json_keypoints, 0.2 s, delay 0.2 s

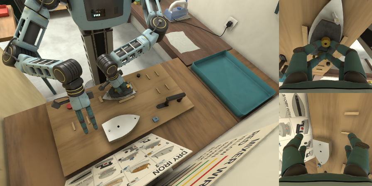R 533 -269 934, 43 -3 -90, -90 -2 -43, 112, tips 19 -64 131, 19 64 131, -19 64 131, -19 -64 131. L 400 -58 869, -5 27 -96, -97 -25 -2, 17, tips 18 17 131, 19 -16 131, -19 -5 127, -19 6 127. Base. Camera 803 -249 1507, -42 36 -83, 49 86 13
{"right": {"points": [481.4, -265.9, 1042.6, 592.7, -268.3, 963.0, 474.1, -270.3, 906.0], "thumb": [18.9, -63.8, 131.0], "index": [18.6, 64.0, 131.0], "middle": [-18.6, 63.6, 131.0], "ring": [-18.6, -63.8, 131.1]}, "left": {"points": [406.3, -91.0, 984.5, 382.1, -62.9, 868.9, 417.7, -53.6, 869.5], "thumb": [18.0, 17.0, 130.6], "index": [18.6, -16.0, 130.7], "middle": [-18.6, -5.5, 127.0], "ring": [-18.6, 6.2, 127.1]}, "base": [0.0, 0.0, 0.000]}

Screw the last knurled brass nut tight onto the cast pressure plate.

{"right": {"points": [481.8, -266.0, 1042.3, 593.0, -268.4, 962.6, 474.5, -270.4, 905.8], "thumb": [18.8, -63.8, 131.1], "index": [18.6, 63.9, 131.0], "middle": [-18.6, 63.5, 131.1], "ring": [-18.6, -63.7, 131.2]}, "left": {"points": [392.1, -86.7, 985.0, 407.3, -55.6, 869.6, 423.7, -70.1, 870.0], "thumb": [18.2, 5.0, 125.9], "index": [18.6, 3.5, 122.4], "middle": [-18.6, 2.1, 122.8], "ring": [-18.6, -1.4, 122.6]}, "base": [0.0, 0.1, 0.000]}
